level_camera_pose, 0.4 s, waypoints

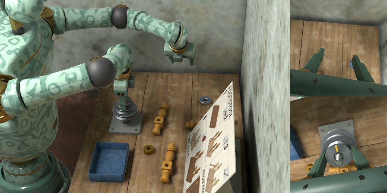R -137 1121 1433, 0 100 1, 9 0 100, 55. L 93 1054 1594, 13 87 48, 96 1 -27, 66. Base. Camera 1992, -3 61 79, 100 5 0
R466780608500600501509500600055 L523763648513587548596501473066 B500500500

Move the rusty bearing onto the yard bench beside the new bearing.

R466777608500600501509499600042
